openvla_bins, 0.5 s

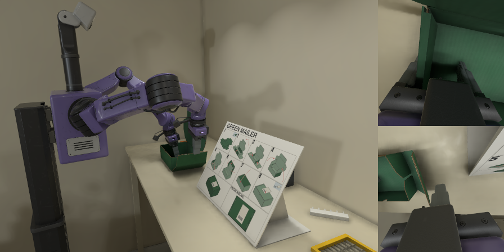R 32 107 1128, -2 92 39, 33 38 -87, 0. L -79 159 1482, 20 93 31, 33 23 -92, 71. Base. Camera 476, -4 -98 -21

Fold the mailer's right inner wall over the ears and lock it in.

109 142 184 163 128 140 0 128 128 128 128 128 128 195 128 128 128
